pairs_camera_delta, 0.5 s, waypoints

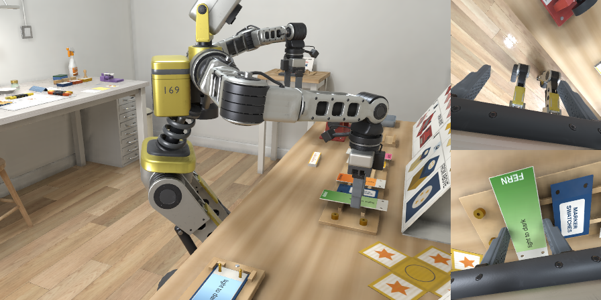R 304 107 908, -1 94 33, 41 -30 86, 55. L 245 -217 1448, -1 95 33, 16 32 -93, 110. Base. Camera 435, 1 -94 -33

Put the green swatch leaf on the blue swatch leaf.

R: position x=+0 y=-16 z=-6 grip=-6 | L: position x=+0 y=+0 z=+0
